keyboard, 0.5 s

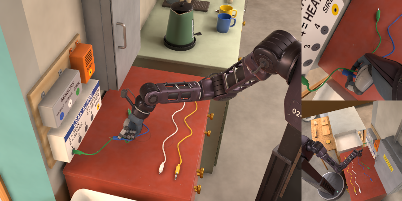R -109 906 822, -54 42 -72, -5 85 53, 3, tips 14 27 91, 16 47 93, 6 38 53, -9 36 47, -18 36 42. Base. Camera 991, 0 66 75, 100 0 0

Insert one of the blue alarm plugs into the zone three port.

> a41 r10 w13 k10 e12 l7 x3 thumb 0 1 -1 index 0 0 -1
